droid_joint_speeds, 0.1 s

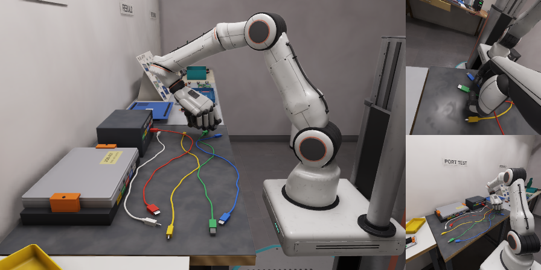R joints 34 25 89 -59 128 135, 387 -321 25, -10 -19 -98, -88 48 0, 11, tips 24 43 155, 25 90 157, 9 62 105, -14 57 94, -30 56 85. Torso joints 314. Base. Camera 411 783 417, -2 -94 -35, -100 2 0

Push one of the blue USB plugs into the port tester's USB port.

[0.07, 0.05, -0.03, 0.00, -0.06, -0.01, 0.95, 0.010, 0.010, -0.010, 0.000, -0.010, -0.010, 0.000, 0.000, 0.000, 0.000, 0.000, -0.009, 0.000, 0.001, -0.009, 0.000, 0.000, 0.000, 0.00]
